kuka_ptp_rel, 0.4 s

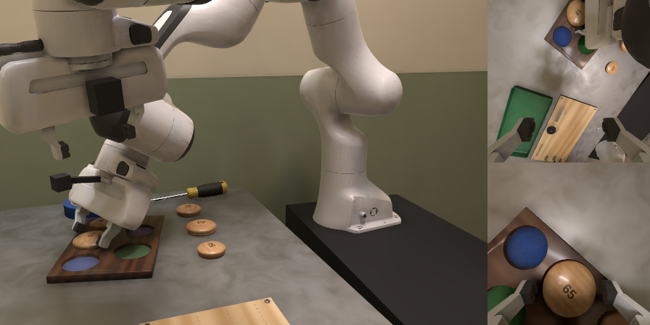R joints 32 29 -9 119 90 8 84, 649 -176 31, 45 29 -85, 55 -84 0, 75. L joints -32 47 81 98 -39 71 -185, 605 14 239, -4 -17 -98, -86 -49 13, 80. Camera 550 558 343, -24 -94 -26, -97 24 0

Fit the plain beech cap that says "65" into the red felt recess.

R: PTP_REL {A1 1.85, A2 -11.17, A3 -3.64, A4 8.64, A5 -15.60, A6 3.32, A7 10.42}
R: GRIP(79.6)
